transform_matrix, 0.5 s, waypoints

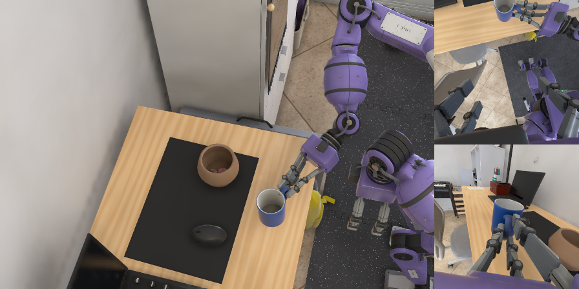R 547 232 137, 50 83 -25, 85 -53 -7, 13. L 351 339 388, 0 0 -100, 0 -100 0, 128. Camera 484 937 1663, 17 -46 -87, -97 -25 -5
right matrix: 0.189 0.845 0.500 0.547 0.182 -0.530 0.828 0.232 0.965 -0.065 -0.254 0.137; gripper: 0.013
left matrix: 1.000 -0.001 0.000 0.351 -0.001 -1.000 0.000 0.339 0.000 0.000 -1.000 0.388; gripper: 0.128

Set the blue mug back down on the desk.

right matrix: 0.111 0.888 0.446 0.523 0.213 -0.460 0.862 0.243 0.971 0.000 -0.241 0.067; gripper: 0.000
